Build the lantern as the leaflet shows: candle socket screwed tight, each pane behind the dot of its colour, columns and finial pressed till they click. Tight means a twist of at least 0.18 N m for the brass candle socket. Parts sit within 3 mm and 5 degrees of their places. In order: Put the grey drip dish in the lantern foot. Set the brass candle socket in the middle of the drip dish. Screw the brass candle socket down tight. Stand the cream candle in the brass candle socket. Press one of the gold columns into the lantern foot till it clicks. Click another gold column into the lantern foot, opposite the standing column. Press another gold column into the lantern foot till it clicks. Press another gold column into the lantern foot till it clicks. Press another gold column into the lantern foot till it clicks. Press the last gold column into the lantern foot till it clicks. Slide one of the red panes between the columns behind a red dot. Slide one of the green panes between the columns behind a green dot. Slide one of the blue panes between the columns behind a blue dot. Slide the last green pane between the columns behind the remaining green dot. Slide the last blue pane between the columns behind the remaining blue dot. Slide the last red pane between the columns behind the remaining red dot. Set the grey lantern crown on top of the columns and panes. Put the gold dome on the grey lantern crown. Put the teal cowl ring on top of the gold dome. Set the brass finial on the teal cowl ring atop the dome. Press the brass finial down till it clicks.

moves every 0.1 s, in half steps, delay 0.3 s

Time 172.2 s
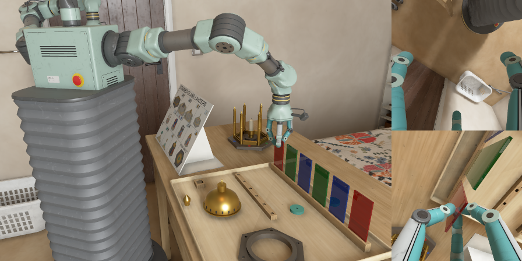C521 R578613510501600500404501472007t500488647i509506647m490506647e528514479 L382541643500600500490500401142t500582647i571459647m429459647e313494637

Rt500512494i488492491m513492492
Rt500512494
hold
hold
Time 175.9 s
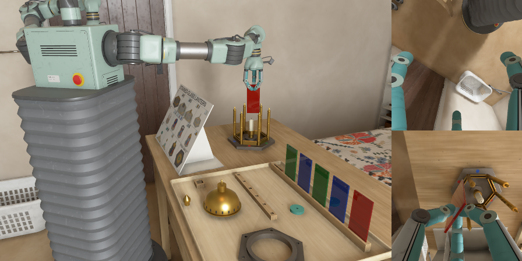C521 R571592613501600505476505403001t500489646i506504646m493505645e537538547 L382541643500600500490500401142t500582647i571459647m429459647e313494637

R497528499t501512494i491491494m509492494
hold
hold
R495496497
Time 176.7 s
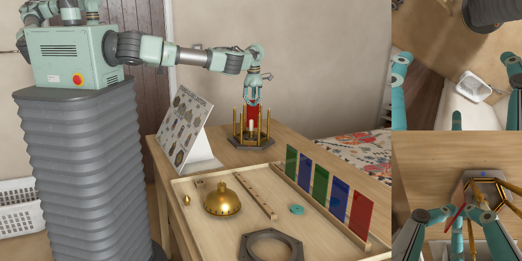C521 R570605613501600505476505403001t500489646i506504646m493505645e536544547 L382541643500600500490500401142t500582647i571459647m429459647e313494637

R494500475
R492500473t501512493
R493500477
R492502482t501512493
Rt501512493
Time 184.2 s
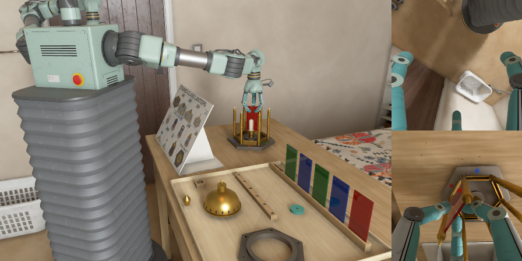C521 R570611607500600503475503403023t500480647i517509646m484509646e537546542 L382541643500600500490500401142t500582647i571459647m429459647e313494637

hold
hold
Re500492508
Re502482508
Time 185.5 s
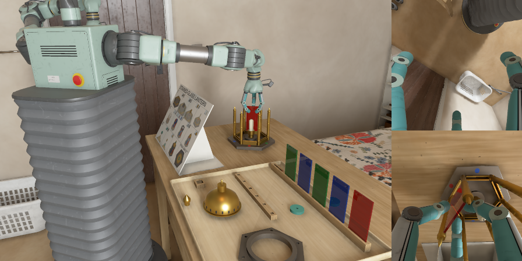C521 R570611607500600503475503403026t500479647i518510647m482511646e538538543 L382541643500600500490500401142t500582647i571459647m429459647e313494637

hold
hold
R497496499
hold
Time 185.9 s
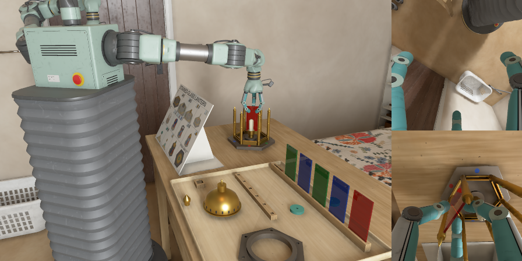C521 R570611607500600503475503403026t500479647i518510647m482511646e538538543 L382541643500600500490500401142t500582647i571459647m429459647e313494637

R497482499
R497464499
R497444497
R498434494499502498500
R499432471499508498500
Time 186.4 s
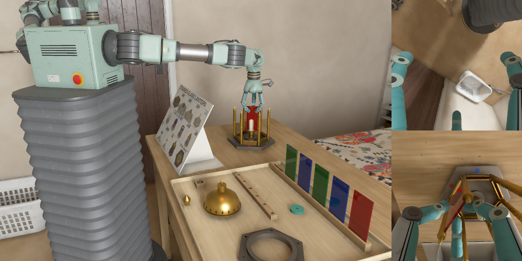C521 R570610607500600503475503403026t500479647i518510647m482511646e538538543 L382541643500600500490500401142t500582647i571459647m429459647e313494637

R502434441500516500500
R509452401498524501500
R512474377499530503500
R514494364499534503500
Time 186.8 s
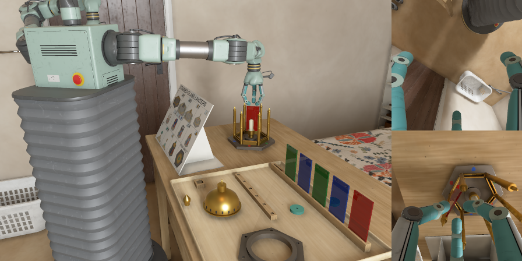C521 R570599603501600503471503404026t500479647i518510647m482511646e540532537 L382541644500600500490500401142t500582647i571459647m429459647e313494637

R513502360499536503500
R513504360499536503500
R513504360498536501500
R513504360498536501500
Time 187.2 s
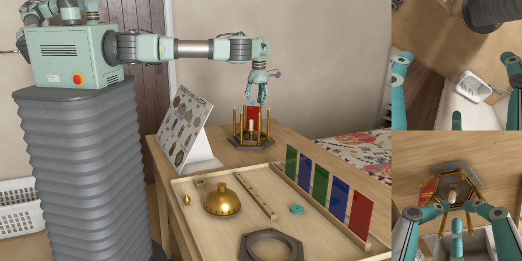C521 R573596582501600503454503411026t500479647i518510647m482511646e541530518 L382541643500600500490500401142t500582647i571459647m429459647e313494637

R515504359498534501500
R515504359498534501500e473486406
R515504359498534501500e469488409
R513504360498536501500e466492412
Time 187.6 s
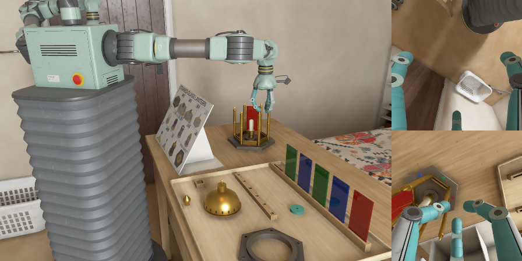C521 R575598559501600502437502422026t500479647i518510647m482511646e537527499 L382541643500600500490500401142t500582647i571459647m429459647e313494637

R513502360501536502500
R513502360500536500500
R515504359498536501500
R515504359498536501500
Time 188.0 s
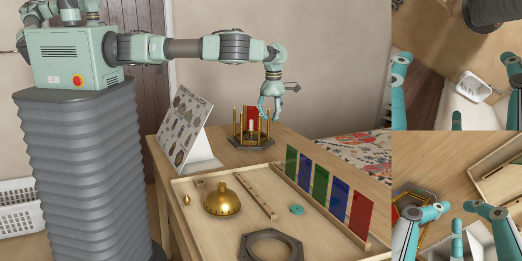C521 R578599536501600501423501437026t500479647i518510647m482511646e532525484 L382541643500600500490500401142t500582647i571459647m429459647e313494637

R515504359498536501500e464498444
R515504361500534500500e465500450
R513506368500534500500e470508457
R510514390498528501500
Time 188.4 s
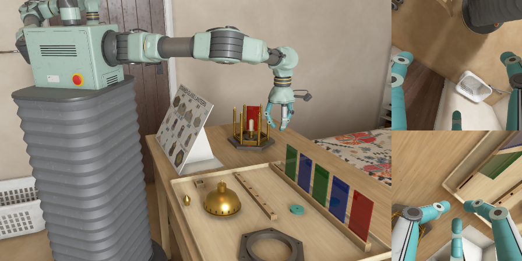C521 R580600516500600500412500452026t500479647i518510647m482511646e527523475 L382541643500600500490500401142t500582647i571459647m429459647e313494637

R506520420497520499500
R503518455
hold
R498500494500502500500
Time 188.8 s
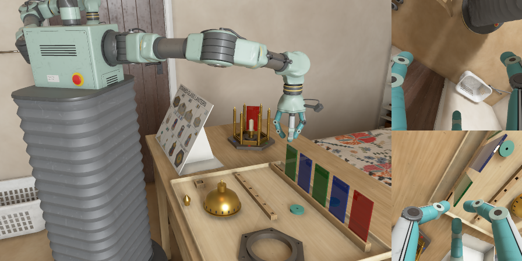C521 R583602493500600500405500470026t500479647i518510647m482511646e521524467 L382541643500600500490500401142t500582647i571459647m429459647e313494637

hold
hold
hold
hold
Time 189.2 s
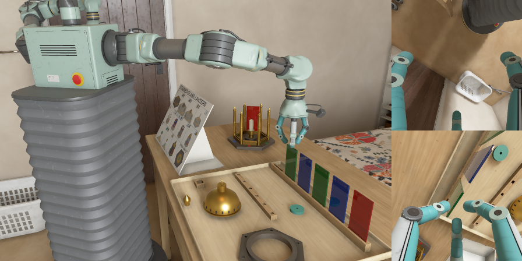C521 R583604491500600499404500472026t500479647i518510647m482511646e520524466 L382541643500600500490500401142t500582647i571459647m429459647e313494637

hold
R498498501
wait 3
R497512499
R498526501
R498538501
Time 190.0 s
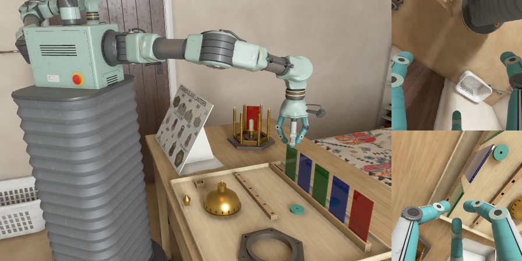C521 R583604491500600499404500472026t500479647i518510647m482511646e521524466 L382541643500600500490500401142t500582647i571459647m429459647e313494637

R498540501502498499500
R497534499
R497524499
R497512497
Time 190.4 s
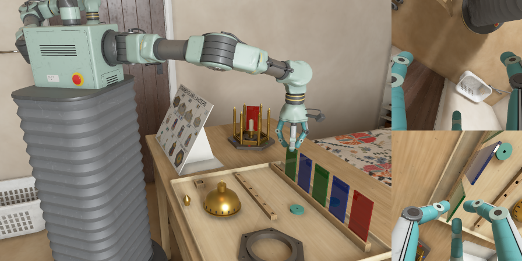C521 R584610491500600500404500472026t500479647i518510647m482511646e522526468 L382541643500600500490500401142t500582647i571459647m429459647e313494637

hold
hold
Rt500505500i496498500m503498500
Ri495498500m504498500
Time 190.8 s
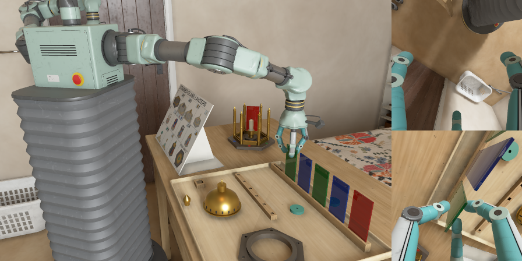C521 R584613491500600500404500471026t500479647i518510647m482511646e522528468 L382541643500600500490500401142t500582647i571459647m429459647e313494637

Rt500506500i495498500m504498500
Rt500505500i495497500m504498500
Rt500505500i495497500m504498500
Rt500506500i495497500m504497500
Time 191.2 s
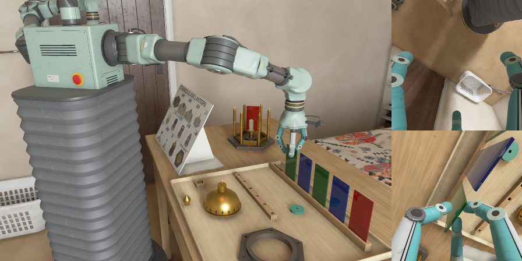C521 R584613491500600500404500471019t500483647i515509647m484509646e522528468 L382541643500600500490500401142t500582647i571459647m429459647e313494637

Rt500506500i495497500m504497500
Rt500500499i499499499m504497500
Rm505497500
Rm506496499
